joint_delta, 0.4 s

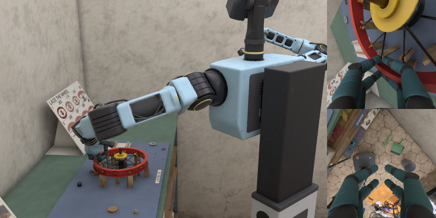R joints 112 88 -85 127 -72 111 -48, 332 -339 333, 0 0 -100, 0 -100 0, 13, tips 19 -14 131, 19 15 131, -19 15 131, -19 -14 131. L joints 45 75 -67 90 -68 39 121, 527 351 85, 45 -47 -76, -45 62 -64, 0, tips 18 7 131, 19 -8 131, -19 -5 130, -19 5 130. Torso joints 754. Base. Camera -688 904 683, 77 -56 -30, -59 -81 -2

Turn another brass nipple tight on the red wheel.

R500499500500499500501500t500501500i500500500m500499500 L477503510487567481448500t500484492i500525485m500522487r500479487 B500500500
